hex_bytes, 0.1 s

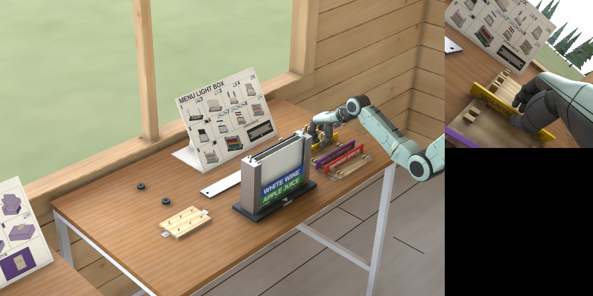R 379 1300 2182, -8 99 8, -68 -11 73, 14, tips 20 39 148, 31 73 150, 8 72 150, -13 48 80. Base. Camera 1344, 0 52 85, 100 1 0

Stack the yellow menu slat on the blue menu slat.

80F800808800800800EE27F480D8008007EF8018007EF801800800800800800800
